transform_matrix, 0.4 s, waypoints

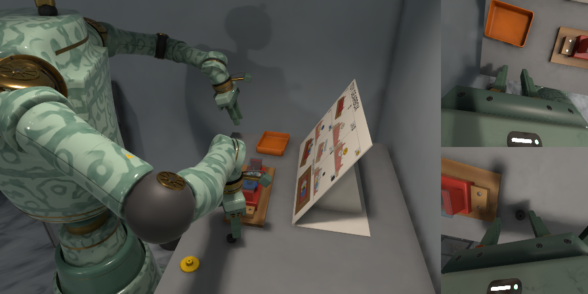R 422 -180 49, 4 3 -100, 9 -100 -3, 58. L 509 240 131, 33 0 -94, -41 -90 -14, 28. Base. Camera 349 -767 623, 8 86 -51, 99 -12 -6
right matrix: 0.995 0.088 0.041 0.422 0.087 -0.996 0.030 -0.180 0.043 -0.026 -0.999 0.049; gripper: 0.058
left matrix: 0.850 -0.406 0.335 0.509 -0.430 -0.903 -0.003 0.240 0.303 -0.141 -0.942 0.131; gripper: 0.028
base: 0.000 0.000 0.000

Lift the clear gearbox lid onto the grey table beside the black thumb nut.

right matrix: 0.837 0.535 0.113 0.455 0.520 -0.843 0.135 -0.117 0.168 -0.054 -0.984 0.111
left matrix: 0.850 -0.406 0.335 0.509 -0.430 -0.903 -0.003 0.240 0.304 -0.141 -0.942 0.131
